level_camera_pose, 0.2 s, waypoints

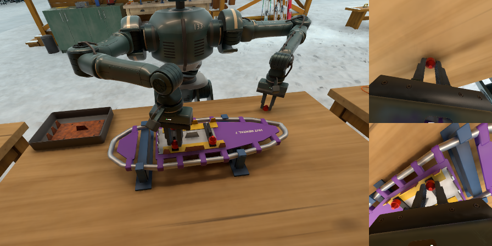R -48 395 389, 1 100 0, -98 1 21, 22. L 354 479 678, -1 100 0, -85 -1 53, 24. Base. Camera 501, -3 64 77, 100 4 0
R488599347501600500402501521022 L588620419499600500415499553024 B500500500

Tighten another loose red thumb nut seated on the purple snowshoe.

R488599347501600500402501518000 L588620419499600500415499553000
